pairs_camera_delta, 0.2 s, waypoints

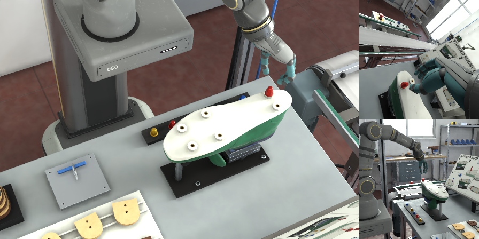R 201 -96 1271, -5 58 81, 83 48 -29, 24, tips 13 21 105, 20 58 106, 6 57 106. Base. Camera 1223, 5 -58 -81

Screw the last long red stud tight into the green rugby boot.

position x=-9 y=+0 z=-2 rotation rx=+0.7 ry=-1.2 rz=-0.3 grip=-1 thumb thumb_x=+0 thumb_y=+0 thumb_z=+0 index index_x=+0 index_y=+0 index_z=+0 middle middle_x=+0 middle_y=+0 middle_z=+0
